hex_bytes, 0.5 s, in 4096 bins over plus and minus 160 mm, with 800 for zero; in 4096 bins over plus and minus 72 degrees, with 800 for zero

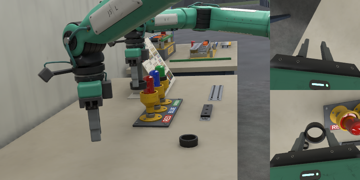R -11 254 1200, 0 100 -1, 25 1 97, 57. L -109 261 728, 0 100 0, -9 0 100, 34. Base. Camera 442, -2 23 97, 100 8 0

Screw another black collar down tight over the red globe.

78CCD76638048026178097FD8047FE800800800B05800800800
